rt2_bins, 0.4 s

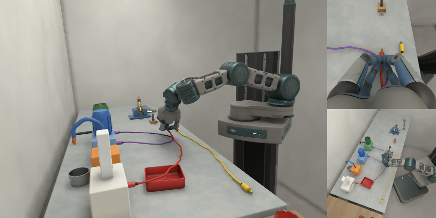R 313 -309 57, -43 -54 -73, -23 84 -48, 6, tips 0 -9 158, 11 0 159, 0 16 157, -15 0 158. Base. Camera 1236 365 391, -79 -58 -21, -58 81 -6

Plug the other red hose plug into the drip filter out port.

0 133 130 141 128 128 140 255 128 128 128 128 128 128 128 128 128 128 128 128 128 128 128
